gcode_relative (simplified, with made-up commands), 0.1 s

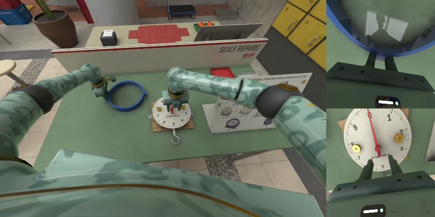R 437 10 114, 0 0 -100, 26 -97 0, 44. L 516 442 17, 0 -1 -100, -96 -26 0, 24. Base. Head 9 58. Camera 110 11 634, 52 9 -85, 16 -99 0

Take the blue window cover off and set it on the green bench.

T1 G91 G1 X12.3 Y5.2 Z-10.5 A0.1 B-0.5 C0.0 S29.8
T2 G91 G1 X0.3 Y-0.4 Z-0.9 A0.3 B-0.2 C0.1 S45.7
